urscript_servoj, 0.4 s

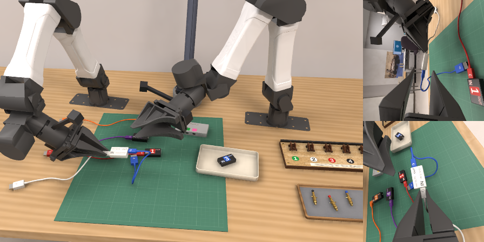R joints 1 25 103 64 45 91, 386 -140 82, -16 71 -69, 98 1 -22, 10. L joints 61 7 146 -45 119 98, 316 -74 105, 82 -50 -27, -23 15 -96, 35. Camera 921 162 610, -79 -16 -60, -19 98 0
servoj([0.0235, 0.4301, 1.7938, 1.1197, 0.7802, 1.5930]) # right
rq_move(221) # right
servoj([1.0694, 0.1194, 2.5490, -0.7831, 2.0768, 1.7154]) # left
rq_move(135) # left

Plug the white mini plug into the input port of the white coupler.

servoj([0.1429, 0.5255, 1.6621, 0.9332, 0.8995, 1.6812]) # right
rq_move(255) # right
servoj([1.0771, 0.1121, 2.5619, -0.7876, 2.0673, 1.7405]) # left
